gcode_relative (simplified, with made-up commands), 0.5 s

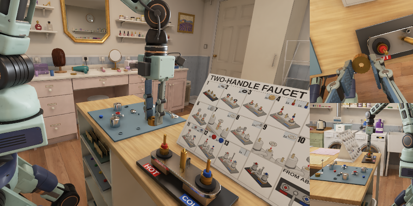R 382 -270 155, 0 0 -100, 9 -100 0, 34. Base. Camera 90 -685 362, 55 77 -31, 82 -57 3

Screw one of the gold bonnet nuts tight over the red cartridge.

G91 G1 X4.4 Y-50.5 Z-21.0 A0.0 B0.0 C0.0 S24.9
